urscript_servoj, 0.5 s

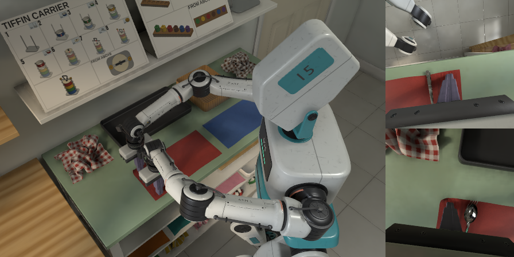R joints 90 17 -104 58 -82 77 88, 591 -137 794, 1 0 -100, -74 -67 -1, 0. L joints 96 -2 -113 66 106 -71 16, 503 -36 794, 1 0 -100, 74 67 0, 0. Torso joints 294. Base. Camera 360 675 1942, 1 -67 -74, -100 -2 0
servoj([1.5676, 0.2935, -1.8199, 1.0087, -1.4395, 1.3502, 1.5369]) # right
rq_move(255) # right
servoj([1.6755, -0.0353, -1.9793, 1.1448, 1.8431, -1.2429, 0.2793]) # left
rq_move(255) # left
set_torso([0.294])
set_base([0.000, 0.000, 0.0000])

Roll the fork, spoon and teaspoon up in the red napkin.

servoj([1.5693, 0.2940, -1.8178, 1.0065, -1.4346, 1.3600, 1.5332]) # right
rq_move(239) # right
servoj([1.6761, -0.0350, -1.9734, 1.1428, 1.8490, -1.2517, 0.2760]) # left
rq_move(237) # left
